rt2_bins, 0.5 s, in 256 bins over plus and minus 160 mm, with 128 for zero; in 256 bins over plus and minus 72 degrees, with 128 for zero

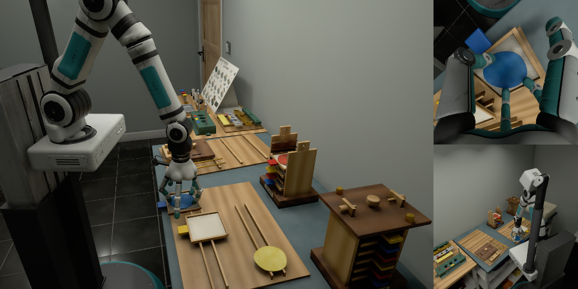R 422 -59 30, -3 -1 -100, 96 28 -3, 69, tips 0 -42 146, 93 -30 143, 25 35 147, -25 34 146, -94 -30 143. Base. Camera 577 -912 647, -4 90 -44, 100 4 -1

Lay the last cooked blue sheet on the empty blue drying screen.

0 128 128 128 128 128 128 128 128 120 129 143 123 118 132 134 129 124 134 129 113 123 117 128 128 128
